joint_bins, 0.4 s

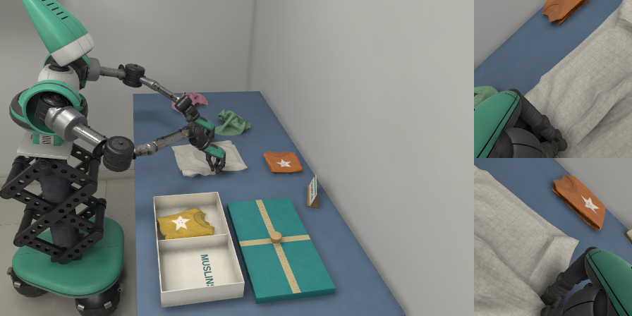R joints 77 41 -76 83 48 -57 43, 653 -174 16, 1 0 -100, 100 9 1, 0, tips 13 37 125, 21 50 125, 8 52 126, -12 47 122, -27 49 110. L joints 84 23 -86 78 44 -64 62, 645 44 14, 0 -1 -100, -100 2 0, 0, tips 13 -50 121, 21 -46 124, 2 -47 124, -12 -47 122, -28 -49 109. Torso joints 207. Base. Camera 384 -1653 990, 20 83 -52, 98 -20 7

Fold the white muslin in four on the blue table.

128 128 128 128 128 128 128 0 128 128 128 128 128 128 128 128 128 128 128 128 128 128 128 129 128 129 129 129 126 127 1 128 128 128 128 128 128 129 129 128 128 128 128 128 128 128 128 128 128 128
